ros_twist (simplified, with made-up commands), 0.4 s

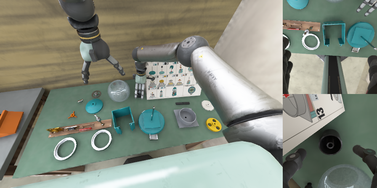R 651 -101 99, 0 1 -100, -95 31 0, 79, tips 0 -50 145, 23 103 129, 0 47 147, -23 103 129. L 479 83 422, 0 0 -100, 0 -100 0, 126, tips 0 76 145, 23 -74 147, 0 -74 147, -23 -74 147. Base. Camera 126 -13 725, 59 -10 -80, -17 -99 0

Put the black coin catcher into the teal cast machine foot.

right_twist: {linear: {x: 0.000, y: -0.002, z: -0.052}, angular: {x: 0.00, y: 0.00, z: 0.11}}
right_gripper: {position: 0.078}
right_thumb: {thumb_x: 0.000, thumb_y: 0.000, thumb_z: 0.000}
right_index: {index_x: 0.000, index_y: 0.000, index_z: 0.000}
right_middle: {middle_x: 0.000, middle_y: 0.000, middle_z: 0.000}
right_ring: {ring_x: 0.000, ring_y: 0.000, ring_z: 0.000}
left_twist: {linear: {x: 0.000, y: 0.000, z: 0.000}, angular: {x: 0.00, y: 0.00, z: 0.00}}
left_gripper: {position: 0.126}
left_thumb: {thumb_x: 0.000, thumb_y: 0.000, thumb_z: 0.000}
left_index: {index_x: 0.000, index_y: 0.000, index_z: 0.000}
left_middle: {middle_x: 0.000, middle_y: 0.000, middle_z: 0.000}
left_ring: {ring_x: 0.000, ring_y: 0.000, ring_z: 0.000}
cmd_vel: {linear: {x: 0.000, y: 0.000}, angular: {z: 0.000}}
